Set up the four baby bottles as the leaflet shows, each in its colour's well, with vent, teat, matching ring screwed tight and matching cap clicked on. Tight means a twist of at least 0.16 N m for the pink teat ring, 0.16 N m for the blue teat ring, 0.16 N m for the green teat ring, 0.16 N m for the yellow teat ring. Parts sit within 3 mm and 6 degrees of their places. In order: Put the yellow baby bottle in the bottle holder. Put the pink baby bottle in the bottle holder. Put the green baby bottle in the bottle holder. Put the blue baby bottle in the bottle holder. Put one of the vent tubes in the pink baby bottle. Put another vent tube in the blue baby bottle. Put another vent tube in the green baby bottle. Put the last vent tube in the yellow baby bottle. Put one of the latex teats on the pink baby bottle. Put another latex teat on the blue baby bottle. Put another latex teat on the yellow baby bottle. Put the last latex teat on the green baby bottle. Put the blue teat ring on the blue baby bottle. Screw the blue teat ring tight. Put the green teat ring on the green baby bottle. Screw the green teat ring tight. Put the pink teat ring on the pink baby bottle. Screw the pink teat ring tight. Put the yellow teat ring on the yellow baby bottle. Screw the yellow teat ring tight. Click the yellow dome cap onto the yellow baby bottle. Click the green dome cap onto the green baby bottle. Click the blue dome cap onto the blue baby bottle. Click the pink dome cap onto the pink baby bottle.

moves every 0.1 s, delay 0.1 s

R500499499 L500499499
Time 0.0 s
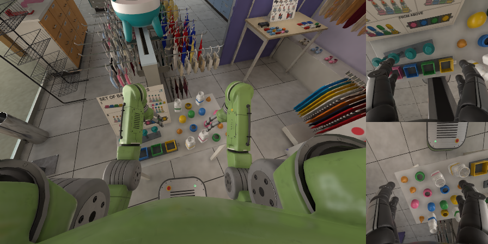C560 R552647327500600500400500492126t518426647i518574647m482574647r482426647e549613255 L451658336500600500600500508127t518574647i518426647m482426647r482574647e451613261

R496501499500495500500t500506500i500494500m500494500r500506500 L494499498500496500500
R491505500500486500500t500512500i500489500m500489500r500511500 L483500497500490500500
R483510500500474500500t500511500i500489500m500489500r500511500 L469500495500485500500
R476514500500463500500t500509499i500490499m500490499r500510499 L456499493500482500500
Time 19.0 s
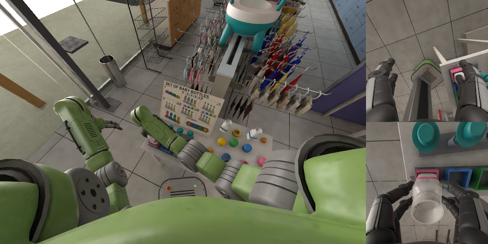C560 R451687328500600500591500459048t519468646i518533646m482533646r482468646e511621279 L395658318500600500569500572127t518574647i518426647m482426647r482574647e439614257

R501515499
R501510499
R501505499
hold
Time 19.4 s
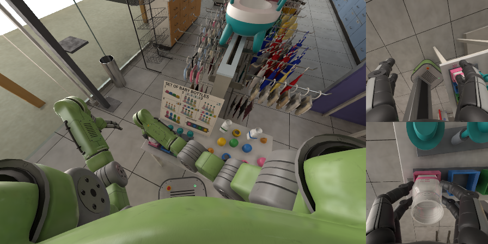C560 R451693328500600500591500459048t519468646i518533646m482533646r482468646e511622279 L395658318500600500569500572127t518574647i518426647m482426647r482574647e439614257

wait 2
Rt499510498i501485497m501485497r501515497
R501499500t500503499i500495499m500495499r500505499
Rt500499500i500501500m500501500r500499500
Rt500499500i500501500m500501500r500499500
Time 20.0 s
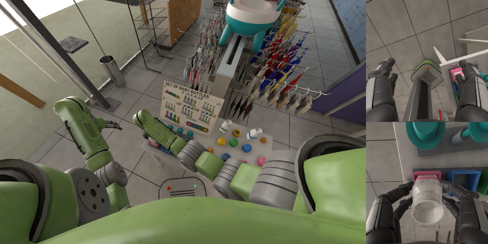C560 R451693328500600500591500459051t519467646i518535646m482535646r482467646e511622280 L395658318500600500569500572127t518574647i518426647m482426647r482574647e439614257

Rt500498500i500501500m500501500r500498500
R502500499t500498500i500502500m500502500r500498500
Rt500494500i500505500m500505500r500494500
R501499499r500495500
Ri500503500m500503500
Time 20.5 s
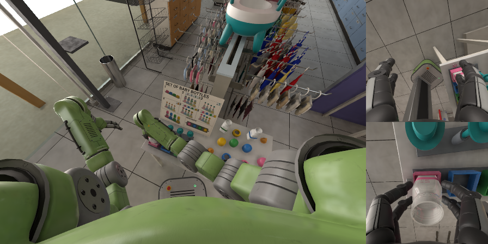C560 R452693328500600500591500459062t519461646i518539646m482539646r482461646e511622279 L395658318500600500569500572127t518574647i518426647m482426647r482574647e439613257

R501497499t500498500i500502500m500502500r500498500
R501489499t500493500i500507500m500507500r500493500
R501477499t500490500i500509500m500509500r500490500
R503462499500504500500
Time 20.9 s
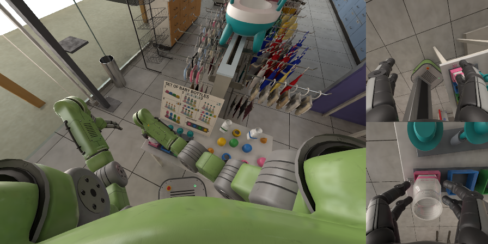C560 R452689328500600500591501459074t519455646i518545646m482545646r482456646e512621279 L395658318500600500569500572127t518574647i518426647m482426647r482574647e439614257

R508452499500509500500
R520448500499514500500i500502500
R534452500499519499500
R548464500499522499500
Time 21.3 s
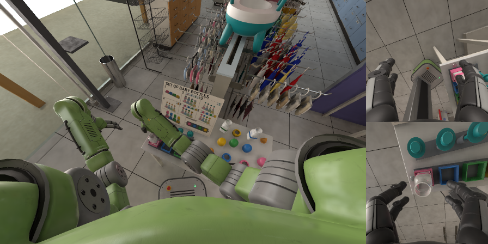C560 R460668328499600501582501442082t519451646i518549646m482548646r482451646e517618277 L395658318500600500569500572127t518574647i518426647m482426647r482574647e439613257

R558478501499524499500
R563490502499525499500
R565496502499525498500
R565500503499525498500
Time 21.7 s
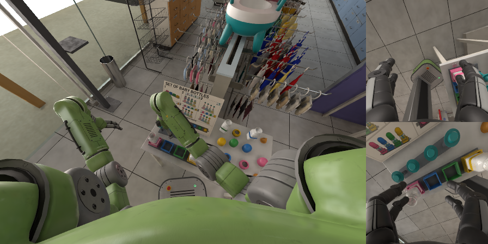C560 R485662330499600501556501417082t519451646i518549646m482548646r482451646e532620270 L395658318500600500569500572127t518574647i518426647m482426647r482574647e438613257

R564501504499525499500
R565501504499526499500
R566501505499526498500
R565500506499525498500
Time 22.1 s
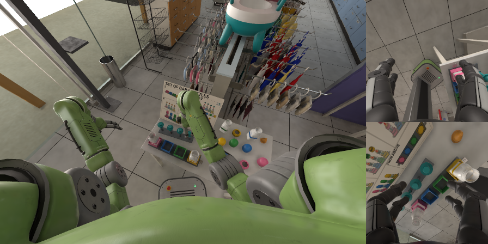C560 R512662332499600500521501402082t519451646i518549646m482548646r482451646e542622264 L395658318500600500569500572127t518574647i518426647m482426647r482574647e438614257

R565501507499525499500
R565501508500525499500
R564501510500525498500
R563502512500525498500e510498509
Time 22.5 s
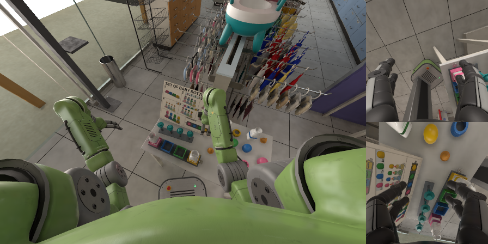C560 R539662336499600500484500401082t519451646i518549646m482548646r482451646e548622262 L395658318500600500569500572127t518574647i518426647m482426647r482574647e438614257

R563503515500525499500e511497514
R563506518500524499500
R560509521500522499500
R553513525500518499500
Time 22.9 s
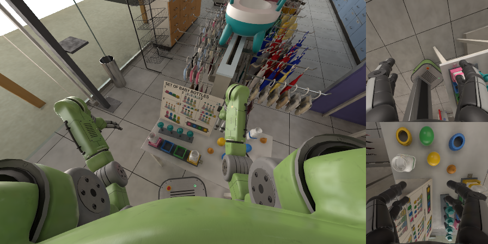C560 R565665344499600500452499412082t519451646i518549646m482548646r482451646e553622271 L395658318500600500569500572127t518574647i518426647m482426647r482574647e438614257

R544518526500514499500
R530522521501511499500 L500500499
R517523514501509499500
R507517506501506499500
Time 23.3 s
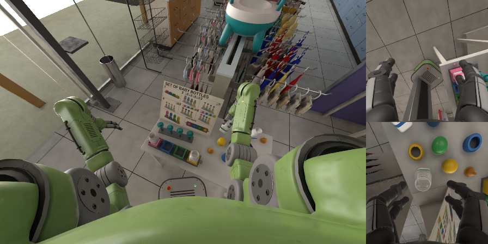C560 R578674353499600499437498422082t519451646i518549646m482548646r482451646e558624280 L394659318500600500569500572127t518574647i518426647m482426647r482574647e438614256

R502509501
R501503499501500499500
hold
hold
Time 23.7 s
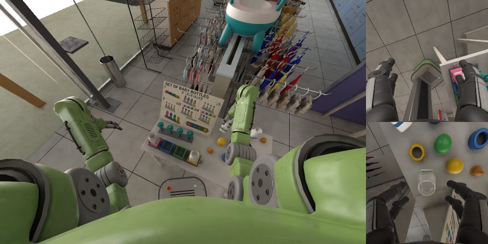C560 R579676353500600500436500423082t519451646i518549646m482548646r482451646e558626280 L394658318500600500569500572127t518574647i518426647m482426647r482574647e438614257

hold
hold
R500507499t499504500i500497500m500497500r500504500
R499515499t499506500i500495500m500494500r500506500
R499525499i500495500
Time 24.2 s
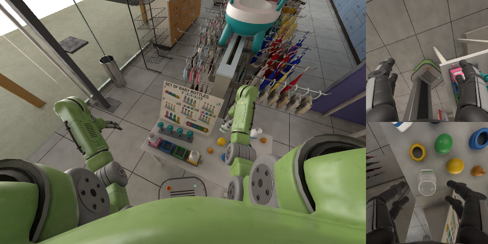C560 R579678353500600500436499423079t518453646i518548646m482547646r482453646e558627280 L394659318500600500569500572127t518574647i518426647m482426647r482574647e438614257

R499531499t500503500i500495500m500495500r500505500
R500529499t500504500i500495500m500495500r500505500
R500523500t500504500i500495500m500495500r500505500
R500518499t500505500i500495500m500495500r500505500
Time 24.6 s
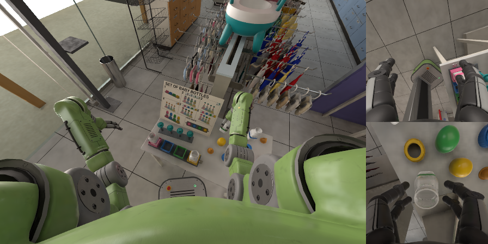C560 R579690354500600499436499423067t518458646i518541646m482541646r482459646e558631280 L394659318500600500569500572127t518574647i518426647m482426647r482574647e438614257

R500512499t500505500i500495500m500495500r500505500
R500506499t500505500i500495500m500495500r500505500
Rt500505500i500495500m500495500r500505500
Rt500505500i500495500m500495500r500505500
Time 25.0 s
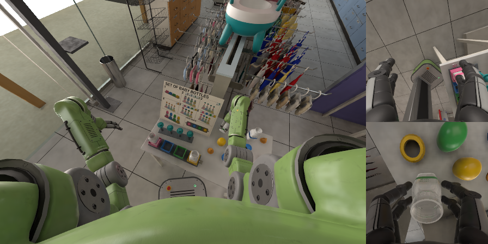C560 R579695354500600500436499423055t518464646i518536646m482535646r482465646e558632279 L394658318500600500569500572127t518574647i518426647m482426647r482574647e438614257

Rt500504500i500495500m500499500r500505500
Rt500502500i500496500m500496500r500503500
Rt500507499i500489498m500488498r500511498
R500498499t500513497i500481495m500480495r500518495
R500489498t500514497i500479495m500479495r500521495
R500478497
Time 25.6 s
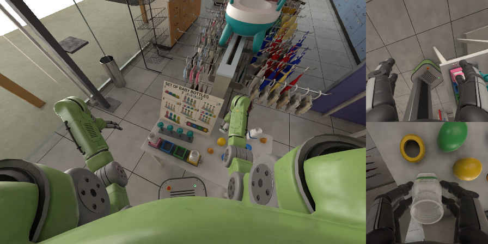C560 R579694353500600500436499423049t518467646i518532646m482532646r482467646e558631279 L394659318500600500569500572127t518574647i518426647m482426647r482574647e438614257

R498465492500499500500
R494456486500498500500i500481495
R486455475500497500500
R478459466499496500500
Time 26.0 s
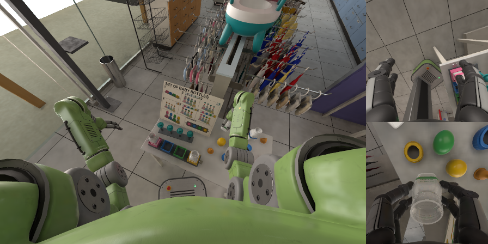C560 R577679349500600501437501422049t518467646i518532646m482532646r482467646e556628273 L394658318500600500569500572127t518574647i518426647m482426647r482574647e438614257

R465468465499496500500
R454476471499496500500
R446484481499495501500
R442489489499495501500
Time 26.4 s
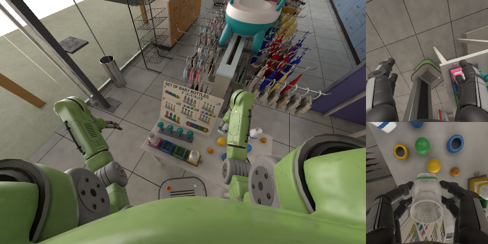C560 R558665336501600502443502418049t518467646i518532646m482532646r482468646e550626262 L394658318500600500569500573127t518574647i518426647m482426647r482574647e438614257

R440493492498495501500
R439496490499495501500
R443498481499495501500
R446499472499495501500
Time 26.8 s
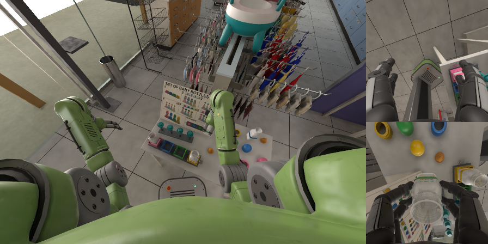C560 R536663332501600501448501414049t518467646i518532646m482532646r482468646e547625258 L394659318500600500569500572127t518574647i518426647m482426647r482574647e438614257

R447499467500495501500
R449501465500495501500
R449505465499495501500
R451511468499496501500
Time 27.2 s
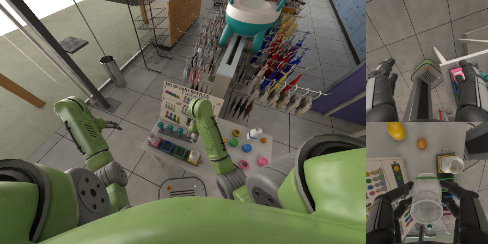C560 R513664319501600501454501411049t518467646i518532646m482532646r482468646e546627254 L394659318500600500569500572127t518574647i518426647m482426647r482574647e438614257

R459524474499497501500
R469534481499497501500
R482535488
R492530493500498502500
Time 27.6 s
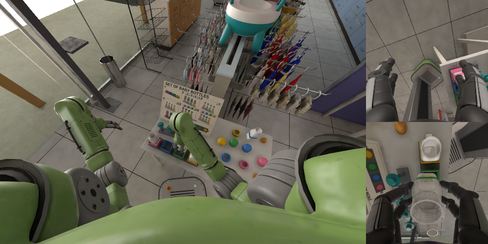C560 R497675309501600500459501409049t518467646i518532646m482532646r482468646e545635253 L395659318500600500569500572127t518574647i518426647m482426647r482574647e439614257

R498520496
R500510498
R501504499
hold
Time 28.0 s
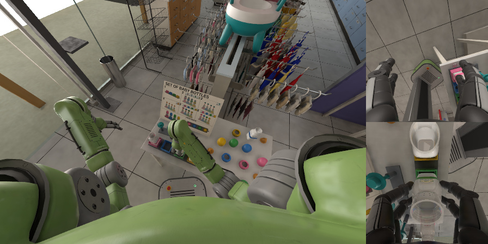C560 R496682308500600500460500408049t518467646i518532646m482532646r482468646e546638252 L394659318500600500569500572127t518574647i518426647m482426647r482574647e438614257

hold
hold
R501503500
R501507499
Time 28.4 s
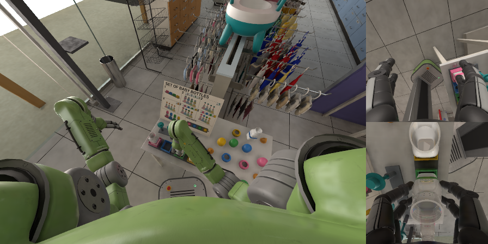C560 R496684308500600500460500408049t518467646i518532646m482532646r482468646e546638252 L394659318500600500569500572127t518574647i518426647m482426647r482574647e438614257

R501510499
R501513499
R500516500
R501518499
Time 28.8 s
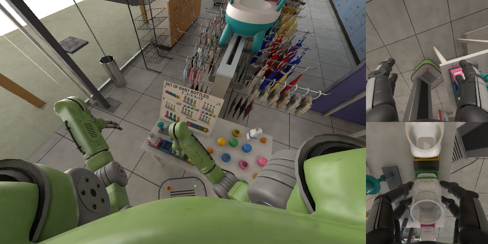C560 R496689308500600500460500408049t518467646i518532646m482532646r482468646e546640251 L394659318500600500569500572127t518574647i518426647m482426647r482574647e438614257

R501515499
R501511499
hold
R501501499
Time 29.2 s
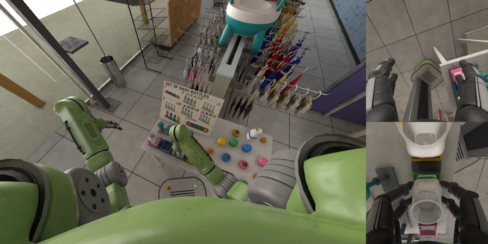C560 R496694308500600500460500408049t518467646i518532646m482532646r482468646e547641251 L394659318500600500569500572127t518574647i518426647m482426647r482574647e438614257

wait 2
Rt500507498i500490498m500490498r500510498
R501499499t500499500i500499500m500499500r500501500 L501499499
Ri500501500m500501500r500499500
Rt500499500i500501500m500501500r500499500
Rt500498500i500502500m500502500r500498500
Rt500497500i500502500m500502500r500498500
Rt500495500i500505500m500506500r500495500
Rt500497500m500505500r500496500
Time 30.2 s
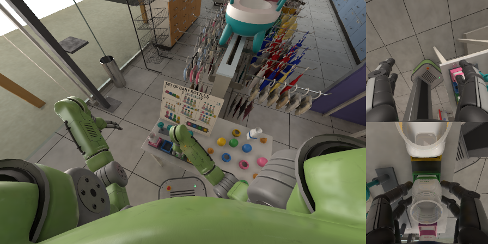C560 R496694308500600500460500408056t518463646i518535646m482535646r482464646e547641251 L395659318500600500569500572127t518574647i518426647m482426647r482574647e439614257

R500498499m500503500
R500490499t500494500i500507500m500507500r500493500
R501479500t500490500i500510500m500510500r500490500
R502465500
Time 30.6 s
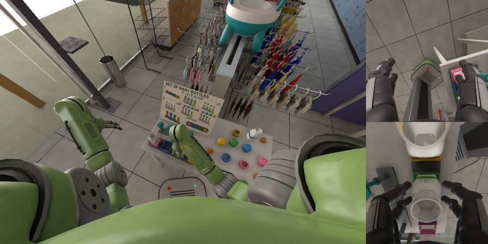C560 R496691308500600500460500408068t518458646i518542646m482542646r482458646e547640251 L395659318500600500569500572127t518574647i518426647m482426647r482574647e438614257

R503454502500499499500
R509450509500498499500
R517453517499497500500
R532469524499497500500
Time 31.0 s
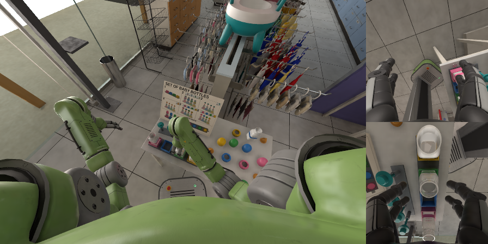C560 R499672311500600501462501408081t518451646i518548646m482549646r482452646e545632254 L395659318500600500569500572127t518574647i518426647m482426647r482574647e439614257

R545487528500497499500
R553496526500496499500
R557499521500496499500
R559500517500497499500
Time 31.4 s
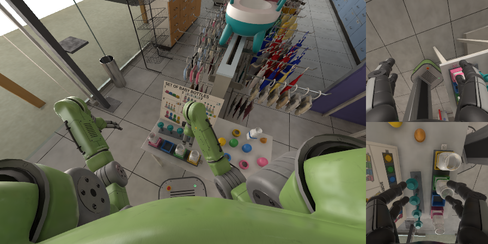C560 R518666322499600500467500406081t518451646i518548646m482549646r482451646e547628255 L395659318500600500569500572127t518574647i518426647m482426647r482574647e438614257

R559500515500497499500
R559499514501496499500
R559500512501496499500
R560501510501497499500
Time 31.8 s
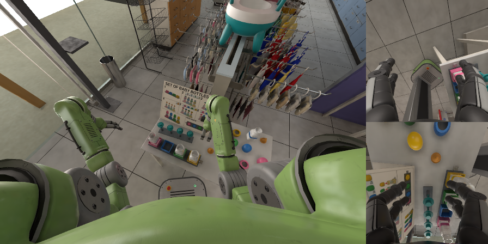C560 R546666330499600500472499404081t518451646i518548646m482549646r482451646e549626256 L394659318500600500569500572127t518574647i518426647m482426647r482574647e438614257

R560500509500497499500
R561499508500496498500
R560500507501496498500
R560500506501497499500
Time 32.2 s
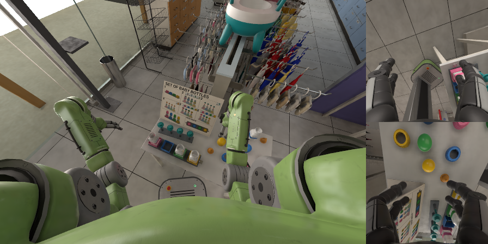C560 R568666333499600500477500403081t518451646i518548646m482549646r482451646e553624262 L394659318500600500569500572127t518574647i518426647m482426647r482574647e438614257

R561500505500497499500
R561499505500496499500
R561499505501496499500
R560500504501497499500
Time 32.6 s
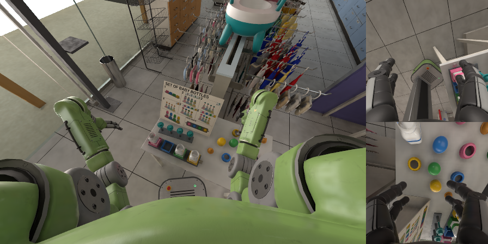C560 R594666336499600500482499402081t518451646i518548646m482549646r482451646e562621270 L394658318500600500569500572127t518574647i518426647m482426647r482574647e438614257

R560501503500497498500
R556506503
R549511502501498499500
R535518501501498499500
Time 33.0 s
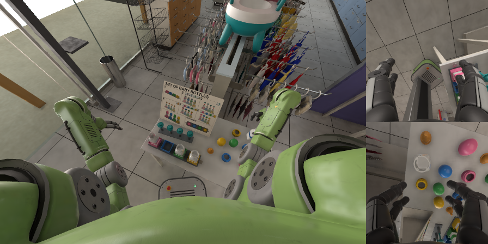C560 R618668337499600499485499401081t518451646i518548646m482549646r482451646e573619278 L394658318500600500569500572127t518574647i518426647m482426647r482574647e438614257

R521521500
R509516499
R502508500
R500503500
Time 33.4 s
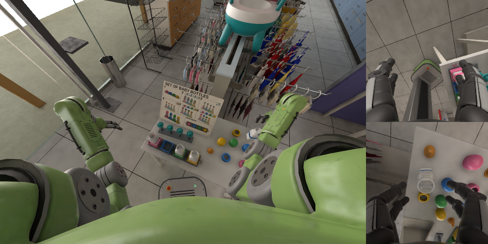C560 R626675337499600499486499401081t518451646i518548646m482549646r482451646e576620279 L394658318500600500569500572127t518574647i518426647m482426647r482574647e438614257

hold
hold
R500507499t500504500i500497500m500497500r500503500
R499515499t500506500i500494500m500494500r500505500
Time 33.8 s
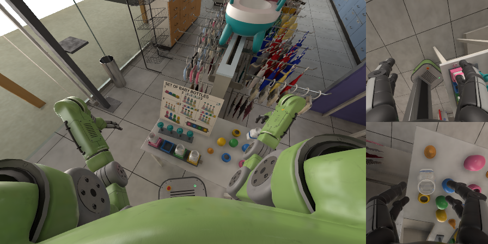C560 R626676338500600500486500401081t518451646i518548646m482549646r482451646e576621279 L394658318500600500569500572127t518574647i518426647m482426647r482574647e438614257

R499525499r500505500
R499531499t500503500i500495500m500495500r500505500
R499529499t500504500i500495500m500495500r500505500
R500523500t500504500i500495500m500495500r500505500
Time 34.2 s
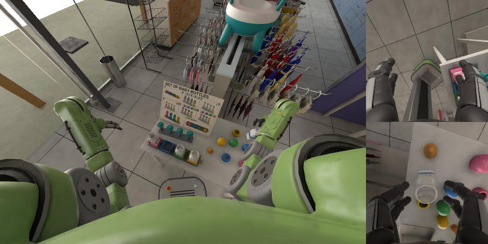C560 R626688338500600499486499401069t518457646i518542646m482542646r482457646e576625279 L394658318500600500569500572127t518574647i518426647m482426647r482574647e438614257

R499517499t500505500i500495500m500495500r500505500
R499512499t500505500i500495500m500495500r500505500
R499506499t500505500i500495500m500495500r500505500
Rt500505500i500495500m500495500r500505500
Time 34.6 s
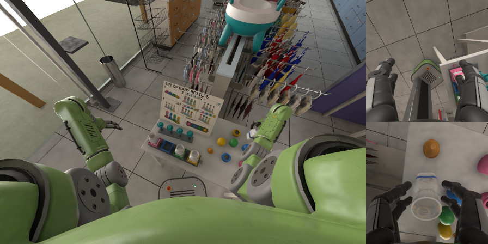C560 R626695338500600500486500401057t518463646i518536646m482537646r482463646e576626279 L394658318500600500569500572127t518574647i518426647m482426647r482574647e438614257

Rt500505500i500495500m500495500r500505500
Rt500499500i500499500m500495500r500505500
R500500499t500502500i500496500m500497500r500503500
Rt500508498i500488498m500489498r500511498e500489500
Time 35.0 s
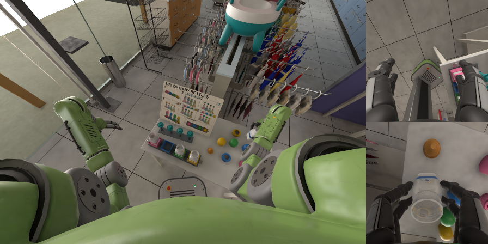C560 R626695338500600500486500401053t518465647i518534646m482533647r482466647e576626279 L394658318500600500569500572127t518574647i518426647m482426647r482574647e438614257

Rt500514497i500481496m500482496r500518496e501489501 Le500501501
Rt500515497i500479495m500479495r500521495
Rm500480495
R500497499
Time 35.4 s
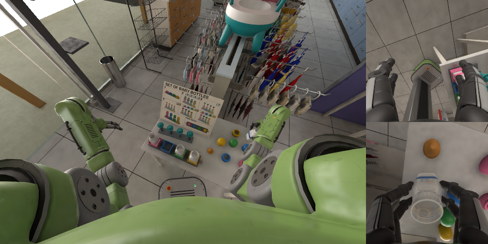C560 R626696338500600500486500401049t518467646i518533646m482532646r482468646e576625280 L394659318500600500569500572127t518574647i518426647m482426647r482574647e438615257

R499489499
R498477499
R492464499
R484455499500501500500
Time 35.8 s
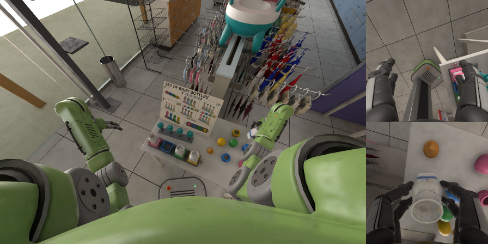C560 R624687338500600500486500401049t519467646i518533646m482532646r482468646e574623278 L394659318500600500569500572127t518574647i518426647m482426647r482574647e438615257

R470453500500502500500
R457458500500502500500
R447467500499503501500
R442477500499503501500
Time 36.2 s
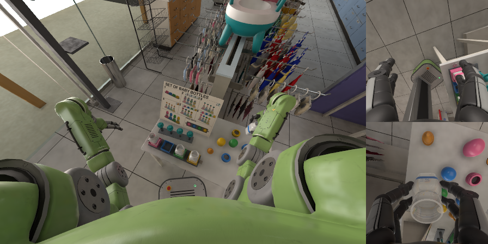C560 R608670338501600501483501401049t519467646i518533646m482532646r482468646e566620274 L394659318500600500569500572127t518574647i518426647m482426647r482574647e438615257

R439484500499503501500
R437489499499503501500
R437493498499503501500
R437496498500503501500
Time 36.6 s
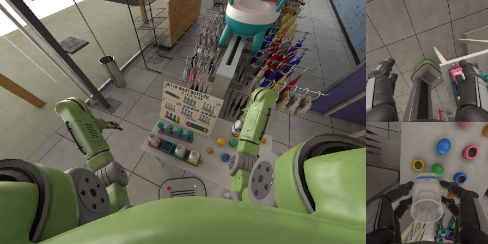C560 R582664338502600500479501402049t519467646i518533646m482532646r482468646e556621267 L394659318500600500569500572127t518574647i518426647m482426647r482574647e438615257

R437498498500503502500
R437499497500503502500
R437500496499503501500
R437500495499503501500
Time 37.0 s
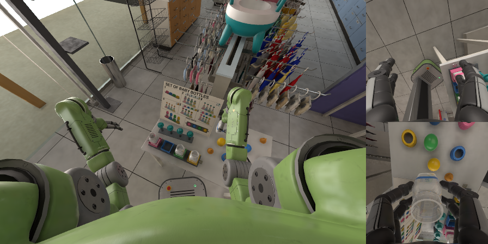C560 R555664337501600500474501403049t519467646i518533646m482532646r482468646e550623263 L394659318500600500569500572127t518574647i518426647m482426647r482574647e438615257

R437500495500504501500
R437500494500504501500
R437500493500503501500e489501504 Le500501500
R438500492500503502500
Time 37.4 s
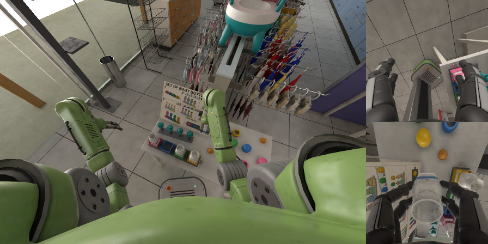C560 R528664335502600500469501405049t519467646i518533646m482532646r482468646e545624263 L395660318500600500569500572127t518574647i518426647m482426647r482574647e438615257

R438499490500503502500
R437499488500503501500
R438500486500503501500
R439501484500503501500
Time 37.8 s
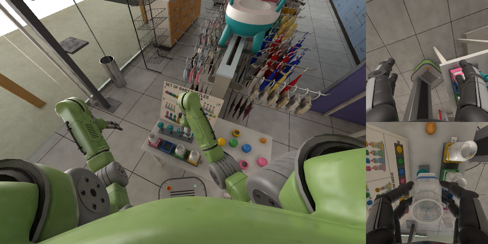C560 R501664330501600500465501406049t519467646i518533646m482532646r482468646e538625267 L395660318500600500569500572127t518574647i518426647m482426647r482574647e438615257

R441504480500503501500
R445510476500503502500
R457522476500502502500
R469532479500502501500
